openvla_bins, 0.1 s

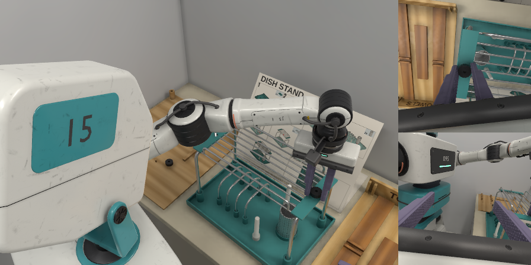R 226 288 648, -82 -29 50, 57 -57 59, 128. L 282 144 910, 7 73 68, -88 -27 38, 27. Base. Camera 990, -7 -73 -68

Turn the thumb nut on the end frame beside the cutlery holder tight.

128 128 128 128 128 128 255 128 128 127 131 158 156 0 128 128 128
